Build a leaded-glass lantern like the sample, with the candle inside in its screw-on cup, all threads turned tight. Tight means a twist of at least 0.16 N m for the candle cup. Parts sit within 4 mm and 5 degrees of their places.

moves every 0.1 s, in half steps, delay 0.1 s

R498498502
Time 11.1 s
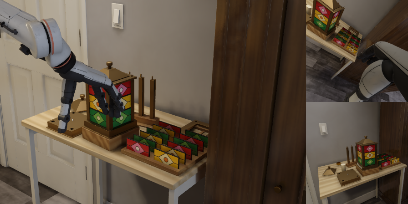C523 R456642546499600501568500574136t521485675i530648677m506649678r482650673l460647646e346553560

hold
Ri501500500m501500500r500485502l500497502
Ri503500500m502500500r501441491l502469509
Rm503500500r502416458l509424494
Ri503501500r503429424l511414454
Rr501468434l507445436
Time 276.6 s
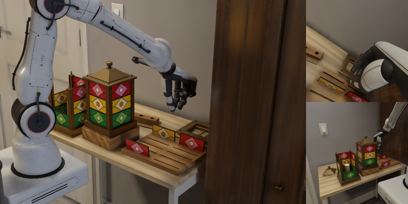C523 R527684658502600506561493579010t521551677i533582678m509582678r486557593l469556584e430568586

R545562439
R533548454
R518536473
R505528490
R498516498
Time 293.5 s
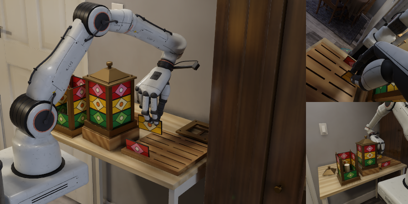C523 R499685647496600496445495417000t521557676i533577678m509577677r486559581l469559573e445580611

R404426434496492502500
R401424444496494502500
R397420458496496504500
R395420478496500504500
R392420498496506504500
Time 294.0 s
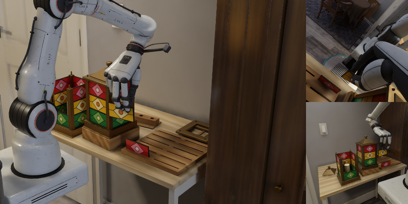C523 R473665633497600496450495413000t521557676i533577678m509577677r485560579l469559572e422567591

R391428524496508504500
R393438548498508504500
R400458572498508504500
R405474590498508504500
R408484602500508504500
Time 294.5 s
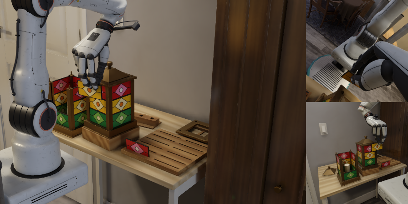C523 R444649644497600495445494417000t521557676i533577678m509577677r485560579l469559572e416566589

R410488603502506504500
R412490601502506504500
R414492599502506504500
R425496587504506502500
R440502568504506502500
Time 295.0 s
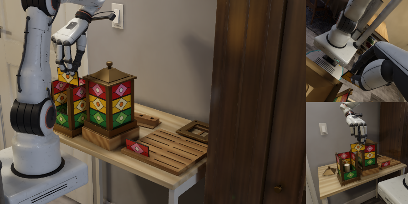C523 R421646671496600493441492420000t521557676i533577678m509577677r485560579l469559572e416570607

R460506540
R479508519504502504500
hold
hold
R502498500
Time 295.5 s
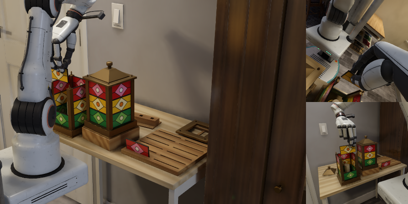C523 R413648679495600494439492421000t521557676i533577678m509577677r485560579l469559572e416572611

hold
R500496498
R500486498
R498476498
R488476499
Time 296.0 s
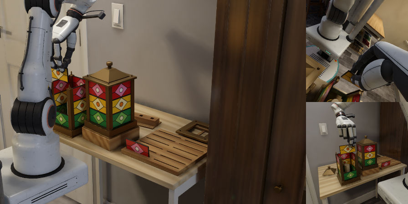C523 R413647679495600495439492421000t521557676i533577678m509577677r485560579l469559572e416572611

R478480501502500500500
R472494502t502517494m499491496
R474508502
R484522499
R496526498
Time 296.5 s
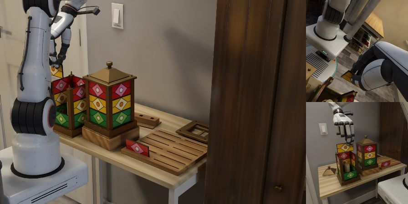C523 R407645680495600495439493421000t521557676i533577678m508577677r485560579l469559572e414572610

R502516498
hold
hold
hold
hold
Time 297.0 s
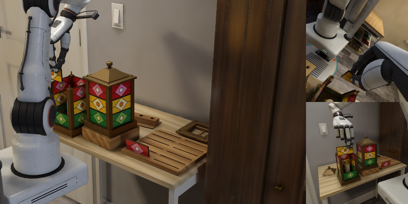C523 R407649680495600495439493421000t521557676i533577678m508577677r485560579l469559572e414572611

R502498496
hold
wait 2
R500486498
R502476496
R514472495
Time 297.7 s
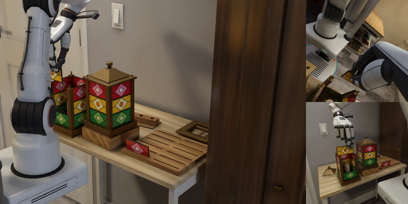C523 R407647680495600495439493421000t521557676i533577678m508577677r485560579l469559572e414572610

R526478494
R530494494
R526510492498500500500
R516522495
R506526498
